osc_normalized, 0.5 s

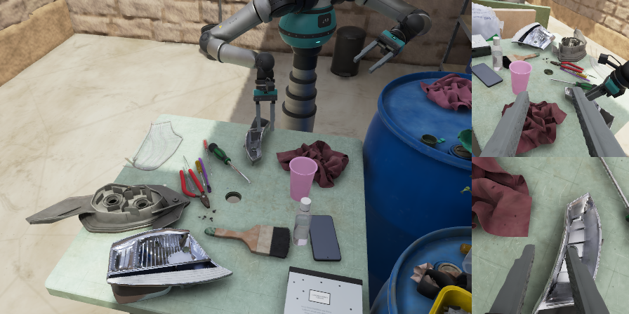R 236 -370 94, 38 -20 -90, -47 -88 0, 36. L 385 -101 333, 4 -93 -36, -95 -15 28, 50. Camera 1132 -1059 886, -65 41 -64, 53 85 0

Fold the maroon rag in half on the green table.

[0.168, 0.132, -0.014, -0.005, -0.019, 0.444, 0.20, -0.148, -0.620, -0.344, 0.285, -0.088, 0.269, -0.12]
